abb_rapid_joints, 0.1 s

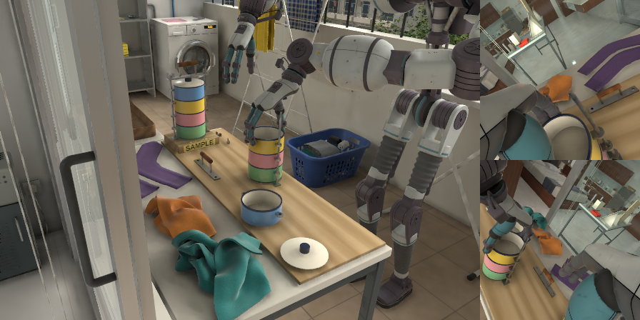R joints 100 62 -100 111 72 -47 26, 669 -238 283, 0 1 -100, 87 50 1, 119, tips 21 -14 152, 34 130 153, 9 130 154. L joints 76 29 -84 98 34 -81 81, 721 3 160, 0 -1 -100, -99 -14 0, 107, tips 21 5 153, 34 -122 154, 9 -122 154. Torso joints 561. Base. Camera 1352 904 621, -46 -77 -45, -86 51 1
T_ROB_R: MoveAbsJ [99.7,62.4,-99.9,110.9,71.8,-46.7,26.1], vmax, fine, tool0;
T_ROB_R: g_MoveTo 119.0;
T_ROB_R: Set_thumb [21.2,-13.7,151.7];
T_ROB_R: Set_index [34.0,129.7,153.4];
T_ROB_R: Set_middle [8.7,130.1,154.3];
T_ROB_L: MoveAbsJ [76.1,28.6,-83.9,98.4,33.6,-80.6,81.0], vmax, fine, tool0;
T_ROB_L: g_MoveTo 106.6;
T_ROB_L: Set_thumb [21.0,5.1,152.8];
T_ROB_L: Set_index [33.7,-121.7,154.5];
T_ROB_L: Set_middle [8.9,-122.0,154.3];
Set_torso [561.0];
Set_base [0.0,0.0,0.0];

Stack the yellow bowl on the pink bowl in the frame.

T_ROB_R: Set_thumb [21.2,-13.8,152.2];
T_ROB_R: Set_index [34.0,129.7,153.7];
T_ROB_R: Set_middle [8.7,130.3,154.3];
T_ROB_L: MoveAbsJ [76.4,28.6,-83.6,98.6,34.0,-81.0,80.8], vmax, fine, tool0;
T_ROB_L: g_MoveTo 108.7;
T_ROB_L: Set_thumb [21.0,7.1,153.3];
T_ROB_L: Set_index [33.7,-122.0,154.4];
T_ROB_L: Set_middle [8.9,-125.1,154.3];
Set_base [-0.1,0.0,0.0];
